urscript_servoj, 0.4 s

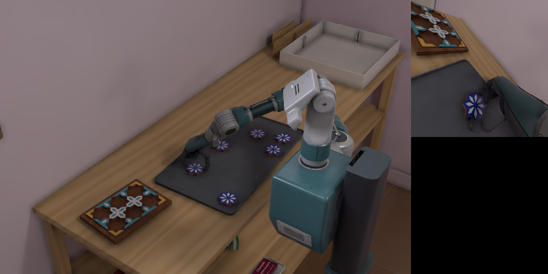R joints 93 56 -108 111 58 -46 47, 559 -147 869, 2 0 -100, 93 37 2, 47, tips 15 5 125, 15 89 125, 6 44 74, -10 40 66, -21 39 60. Torso joints 638. Base. Camera -396 1088 2091, 48 -66 -58, -81 -59 0
servoj([1.6315, 0.9809, -1.8800, 1.9291, 1.0160, -0.7988, 0.8258])
rq_move(131)
set_thumb([0.015, 0.005, 0.125])
set_index([0.015, 0.089, 0.125])
set_middle([0.006, 0.044, 0.074])
set_ring([-0.010, 0.040, 0.066])
set_little([-0.021, 0.039, 0.060])
set_torso([0.638])
set_base([0.000, 0.000, 0.0000])

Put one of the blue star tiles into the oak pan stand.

servoj([1.6180, 0.9760, -1.8952, 1.9202, 0.9900, -0.7781, 0.8407])
rq_move(130)
set_thumb([0.015, 0.004, 0.124])
set_index([0.015, 0.088, 0.125])
set_little([-0.021, 0.040, 0.059])
set_torso([0.641])
